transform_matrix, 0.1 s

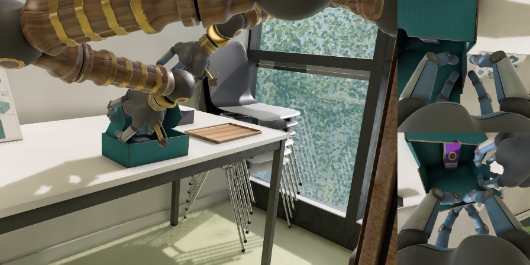R 683 -51 975, 61 35 -72, 41 64 65, 6, tips 0 -14 173, 12 -1 173, -1 12 172, -12 0 172. L 713 77 866, 86 -1 -51, -38 66 -65, 44, tips 0 33 178, 31 0 178, 0 -31 178, -29 0 178. Base. Camera -200 715 1128, 66 -71 -24, -72 -69 6
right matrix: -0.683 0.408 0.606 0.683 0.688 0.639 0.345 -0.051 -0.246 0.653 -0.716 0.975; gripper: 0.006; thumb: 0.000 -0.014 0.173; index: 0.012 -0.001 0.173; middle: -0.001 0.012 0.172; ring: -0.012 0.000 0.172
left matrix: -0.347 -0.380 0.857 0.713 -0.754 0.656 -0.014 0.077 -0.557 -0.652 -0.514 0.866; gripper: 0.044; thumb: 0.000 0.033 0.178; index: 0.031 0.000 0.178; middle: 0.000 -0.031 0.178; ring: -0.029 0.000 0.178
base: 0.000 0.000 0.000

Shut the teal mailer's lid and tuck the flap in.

right matrix: -0.683 0.408 0.606 0.683 0.688 0.638 0.346 -0.051 -0.245 0.653 -0.716 0.974; gripper: 0.000; thumb: 0.000 -0.010 0.170; index: 0.003 0.002 0.168; middle: 0.000 0.004 0.167; ring: -0.006 0.000 0.168
left matrix: -0.347 -0.380 0.857 0.713 -0.755 0.656 -0.015 0.077 -0.556 -0.653 -0.514 0.866; gripper: 0.039; thumb: 0.000 0.030 0.178; index: 0.030 0.000 0.178; middle: 0.000 -0.029 0.178
